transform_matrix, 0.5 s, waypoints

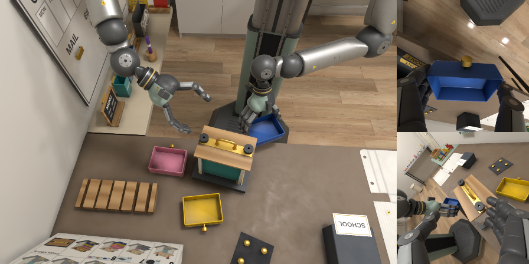R 522 -152 1060, 4 81 -58, 81 -37 -45, 89, tips 0 -54 145, 23 53 147, 0 53 147, -23 52 147. L 378 43 872, 21 17 -96, -63 78 0, 122, tips 0 75 145, 23 -66 147, 0 -66 147, -23 -65 147. Base. Camera 911 9 1661, -47 -19 -86, -32 95 -3
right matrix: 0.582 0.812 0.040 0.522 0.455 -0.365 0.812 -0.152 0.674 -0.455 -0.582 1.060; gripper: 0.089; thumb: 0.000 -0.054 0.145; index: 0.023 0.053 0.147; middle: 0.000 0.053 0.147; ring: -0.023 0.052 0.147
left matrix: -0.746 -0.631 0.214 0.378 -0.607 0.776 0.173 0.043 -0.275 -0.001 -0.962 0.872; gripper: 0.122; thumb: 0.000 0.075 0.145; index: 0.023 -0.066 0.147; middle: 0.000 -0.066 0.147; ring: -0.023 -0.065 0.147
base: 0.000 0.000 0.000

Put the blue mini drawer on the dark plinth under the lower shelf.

right gripper: 0.090
left matrix: -0.902 -0.318 0.293 0.386 -0.305 0.948 0.090 -0.023 -0.307 -0.008 -0.952 0.860; gripper: 0.108; thumb: 0.000 0.046 0.152; index: 0.023 -0.050 0.149; middle: 0.000 -0.048 0.149; ring: -0.023 -0.049 0.149
